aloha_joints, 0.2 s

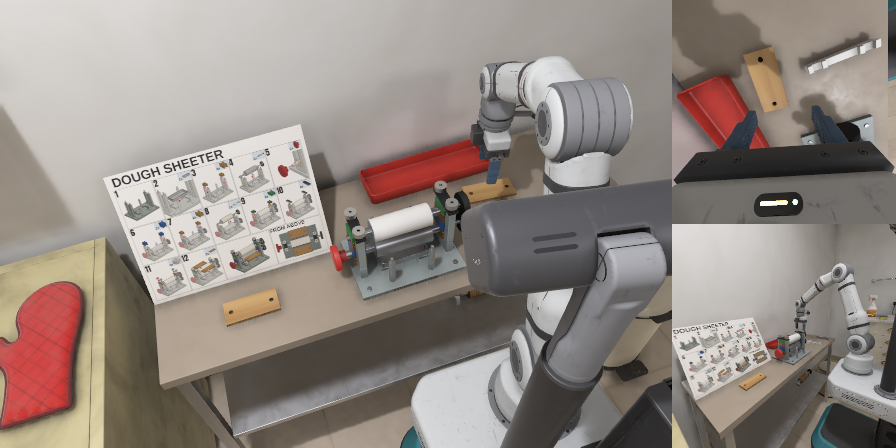R joints 15 15 107 0 58 91, 519 -125 877, 0 0 -100, -96 27 0, 72. Torso joints 319. Base. Camera -227 367 1697, 65 -11 -75, -28 -95 -10
[0.266, 0.269, 1.860, 0.001, 1.017, 1.581, 0.66, 0.319, 0.000, 0.000, 0.000]

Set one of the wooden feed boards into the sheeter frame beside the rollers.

[0.299, 0.356, 1.842, 0.001, 0.938, 1.417, 0.66, 0.319, 0.000, 0.000, 0.000]
